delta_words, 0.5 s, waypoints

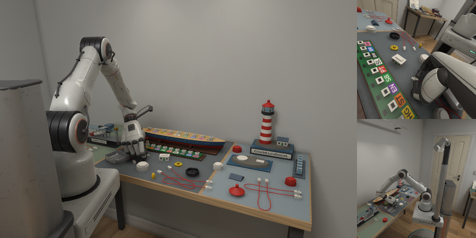R -175 538 1133, 26 96 1, 8 -1 -100, 0, tips 25 51 153, 26 82 155, 9 61 101, -14 57 90, -30 56 81. Base. Camera 534, -1 29 96, 100 2 0

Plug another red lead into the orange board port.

R down 1 near 1 tipaway 0 open 6t499496503i499505502m500501505r500500504l500500504 B500500500
